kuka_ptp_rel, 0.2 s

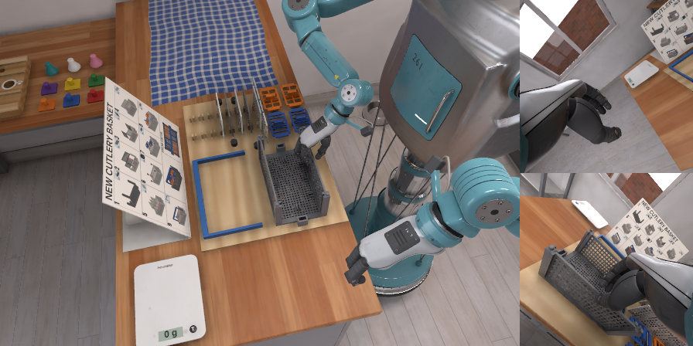R joints 76 17 -106 115 32 -89 110, 388 -22 126, 0 2 -100, 100 -7 0, 15, tips 15 32 124, 21 61 126, 4 62 125. L joints 88 73 -63 105 76 -81 30, 480 391 393, 0 0 -100, -100 1 0, 40, tips 15 -19 124, 21 -74 125, 4 -74 125. Torso joints 492. Base. Camera 706 564 1027, -15 -54 -83, -94 34 -5

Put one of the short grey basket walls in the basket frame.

R: PTP_REL {A1 2.78, A2 6.55, A3 -0.13, A4 4.11, A5 0.75, A6 1.83, A7 -2.04}
R: GRIP(9.3)
R: SET_thumb({thumb_x 0.2, thumb_y 0.3, thumb_z -0.1})
R: SET_index({index_x 0.1, index_y -2.8, index_z -1.0})
R: SET_middle({middle_x 0.0, middle_y -1.2, middle_z 0.0})
L: PTP_REL {A1 0.05, A2 -0.01, A3 0.03, A4 -0.03, A5 0.03, A6 -0.06, A7 -0.02}
L: GRIP(39.9)
